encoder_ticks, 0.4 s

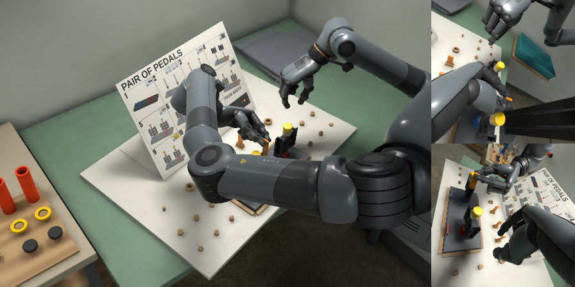R joints 5 40 -9 128 58 -82 -17, 483 -194 175, 0 1 -100, 59 81 1, 14, tips 17 25 124, 25 67 125, 6 44 75, -13 40 67. L joints 64 29 -64 67 128 -92 -3, 451 -9 179, -92 6 -38, -10 92 38, 0, tips 16 -36 124, 24 -52 125, 6 -44 69, -13 -41 61. Torso joints 719. Base. Camera -33 740 1045, 46 -54 -71, -75 -66 0
2110,2500,1947,3501,2710,1116,1856,14,17,25,124,25,67,125,6,44,75,-13,40,67,2777,2379,1323,2810,3499,1002,2018,0,16,-36,124,24,-52,125,6,-44,69,-13,-41,61,719,0,0,2048

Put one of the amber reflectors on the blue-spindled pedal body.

2110,2500,1947,3501,2710,1116,1856,14,17,26,124,26,67,125,6,44,75,-13,40,67,2774,2379,1323,2805,3497,1000,2013,0,18,-41,123,23,-47,123,6,-44,69,-13,-41,61,719,0,0,2048
